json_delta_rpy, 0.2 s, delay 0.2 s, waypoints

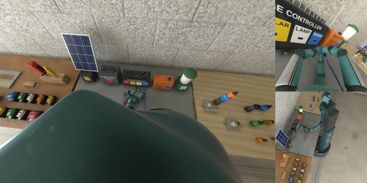R 380 244 53, 100 -4 -6, -4 -100 5, 5, tips 0 -9 150, 11 6 150, -9 5 151. Base. Head 41 64. Camera 76 41 786, 33 29 -90, 66 -75 0

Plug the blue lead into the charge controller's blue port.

{"arm": {"position": {"x": 5.7, "y": 5.6, "z": 0.0}, "rotation": {"roll": 0.7, "pitch": -0.1, "yaw": -0.5}, "grip": 0.09, "thumb": {"thumb_x": 0.0, "thumb_y": 3.3, "thumb_z": -1.3}, "index": {"index_x": -31.0, "index_y": -7.0, "index_z": -21.0}, "middle": {"middle_x": 32.0, "middle_y": -8.0, "middle_z": -23.0}}, "base": {"forward": 0.1, "left": 0.0, "turn_left": 0.0}, "head": {"pan": -0.5, "tilt": 0.0}}
